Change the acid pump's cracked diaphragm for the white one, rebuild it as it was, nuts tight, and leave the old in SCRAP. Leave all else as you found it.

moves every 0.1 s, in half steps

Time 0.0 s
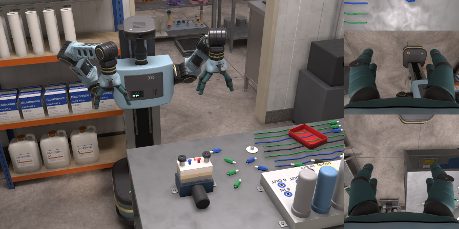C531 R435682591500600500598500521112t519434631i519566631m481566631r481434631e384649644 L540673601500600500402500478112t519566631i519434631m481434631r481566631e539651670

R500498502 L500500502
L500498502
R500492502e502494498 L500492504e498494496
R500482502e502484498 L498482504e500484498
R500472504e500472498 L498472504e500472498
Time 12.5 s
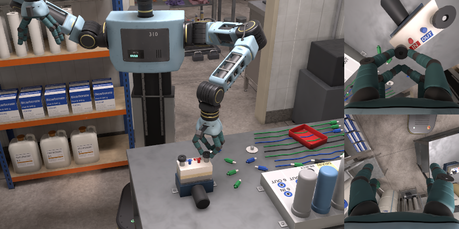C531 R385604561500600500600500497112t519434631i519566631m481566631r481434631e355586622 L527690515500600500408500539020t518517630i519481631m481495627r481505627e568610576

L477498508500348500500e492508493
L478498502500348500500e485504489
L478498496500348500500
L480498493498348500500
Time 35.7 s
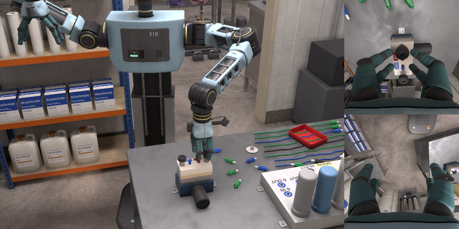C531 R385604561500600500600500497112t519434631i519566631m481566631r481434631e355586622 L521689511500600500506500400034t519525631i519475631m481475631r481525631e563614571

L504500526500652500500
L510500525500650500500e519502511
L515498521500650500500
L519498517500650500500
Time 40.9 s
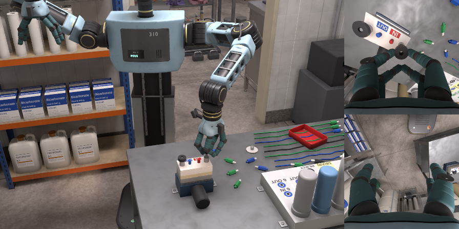C531 R385604561500600500600500497112t519434631i519566631m481566631r481434631e355586622 L529685508500600500576500565020t519517631i519481631m481494627r481506627e563609573

hold
hold
hold
hold
L499500512500534500500
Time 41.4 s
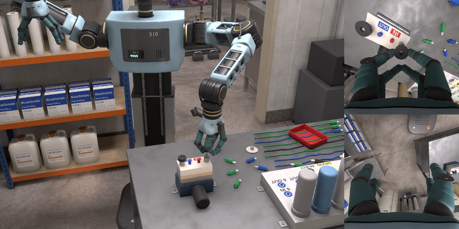C531 R385604561500600500600500497112t519434631i519566631m481566631r481434631e355586622 L529684507500600500576500565020t519517631i519481631m481494627r481506627e563608573

L494500522500568500500
L492498532500596500500e513496509
L489498537500608500500
L487498541502614500500
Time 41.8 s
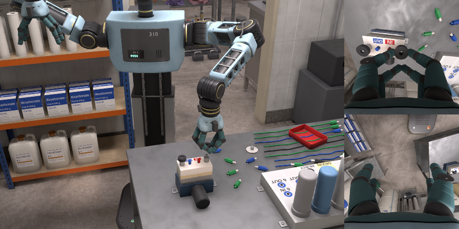C531 R385604561500600500600500497112t519434631i519566631m481566631r481434631e355586622 L527684511500600500597500524020t519517631i519481631m481494627r481506627e566608575

L487500545502616500500
L487500549502616500500
L486500551500616500500
L488498553500616500500
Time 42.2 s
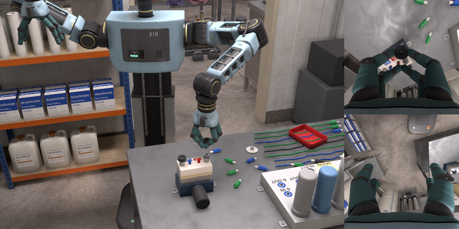C531 R385604561500600500600500497112t519434631i519566631m481566631r481434631e355586622 L525685519500600500590500457020t519517631i519481631m481494627r481506627e570609578

L490498557500618500500e525500520
L494500560502618500500e525498522
L496502562502618500500
L498506562502616500500
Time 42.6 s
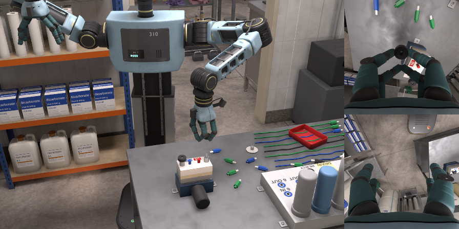C531 R385604561500600500600500497112t519434631i519566631m481566631r481434631e355586622 L523685529500600500541499409020t519517631i519481631m481494627r481506627e575609582

L502510564502616500500
L506516565502616500500
L508522565502616500500e530512528
L512532561500614500500e526514526
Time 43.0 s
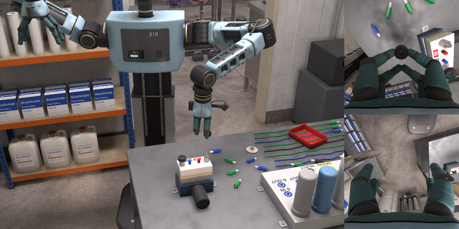C531 R385604561500600500600500497112t519434631i519566631m481566631r481434631e355586622 L524687539500600500474500403020t519517631i519481631m481494627r481506627e580611586

L512546557500608500500e523518522
L513574549500594500500e517536513
L511600541502578500500e508552501
L508622525502550500500e499558488
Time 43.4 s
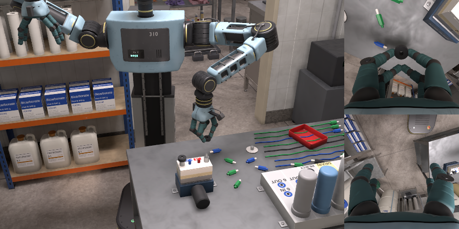C531 R385604562500600500600500497112t519434631i519566631m481566631r481434631e356586622 L525699548500600500425500434020t519517631i519481631m481494627r481506627e584616589

L505628514e488560477
Re500500498 L502610506e485554481
L500582504
L500554502
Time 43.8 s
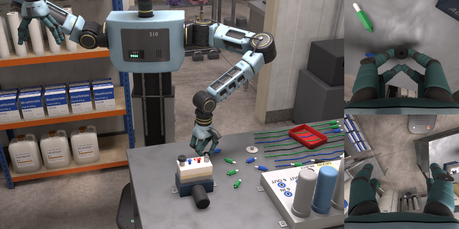C531 R385604561500600500600500497112t519434631i519566631m481566631r481434631e355586622 L526718549501600501418501442020t519517631i519481631m481494627r481506627e581625586

L500536502t500488496i500518493m500508496r500492496
L500520502t500496499i500506498m500503499r500497499
L500510502t500501500i500499500m500499500r500501500
Lt500503500i500497500m500497500r500503500
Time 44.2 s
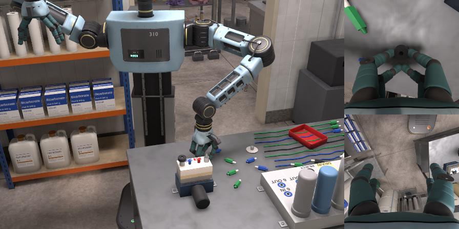C531 R385604561500600500600500497112t519434631i519566631m481566631r481434631e355586622 L526723549500600501418501442022t519518631i519480631m481493628r481507628e580628585

Lt500505500i500496500m500495500r500505500
Lt500511500i500490500m500485502r500515502
Lt500509500i500493500m500484503r500516503
Lt500508500i500497500m500486503r500514503
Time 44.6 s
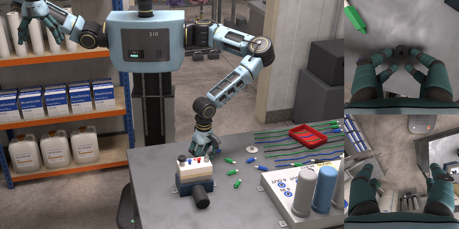C531 R385604561500600500600500497112t519434631i519566631m481566631r481434631e355586622 L526723549500600500419501442039t519527631i519472631m481482629r481518629e580628585

Lm500491502r500509502
Lt499500500
Lt500498500
hold
Lt500498500m500499500r500501500
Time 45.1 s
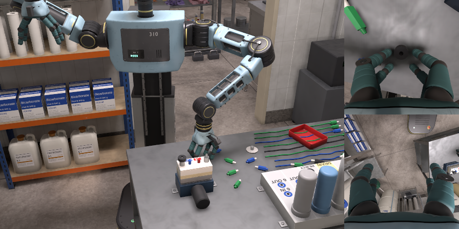C531 R385604561500600500600500497112t519434631i519566631m481566631r481434631e355586622 L526723549500600500419501442039t519528631i519472631m481474631r481526631e580628585

hold
hold
L504474504498516500500t500501500i500499500m500498500r500503500
L506444504498532500500
L510402507500554500500m500498500r500502500
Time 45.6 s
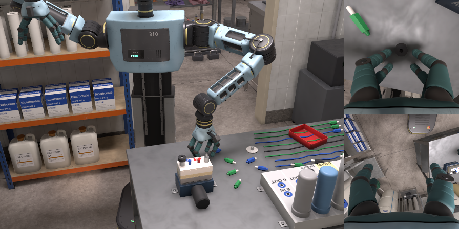C531 R385604561500600500600500497112t519434631i519566631m481566631r481434631e355586622 L526717550500600500413500451040t518529631i519472631m481472631r481529631e582626586

L512374507500570500500i500499500
L512354503502584500500
L508352495502596500500t500499500i500502500m500501500r500499500
L498374468502612500500t500495499i500508499m500507499r500493499e496456502
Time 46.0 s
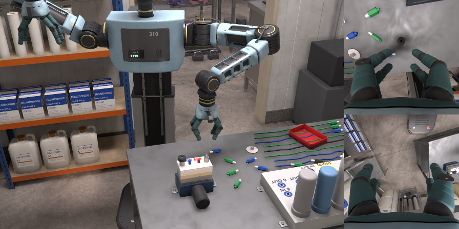C531 R385604562500600500600500497112t519434631i519566631m481566631r481434631e355586622 L528694549500600499400500499040t519528631i519472631m481472631r481529631e587619594

L484404441502628498500t500499500i500501500m500501500r500499500e474460470
L470438412502638498500r500499500e448468438
L457466393500640500500m500498500e431480423
L448484380500640500500r500501500
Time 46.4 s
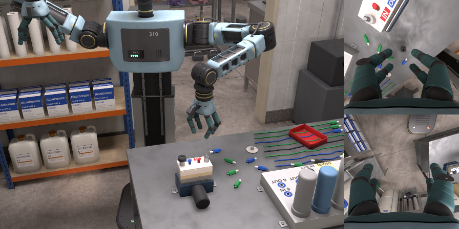C531 R385604561500600500600500497112t519434631i519566631m481566631r481434631e355586622 L523683534500600501429500571038t519527631i519473631m481473631r481526631e580613586

L443490374500642502500
L439492373498642502500
L438496377498636502500
L447516400496612502500
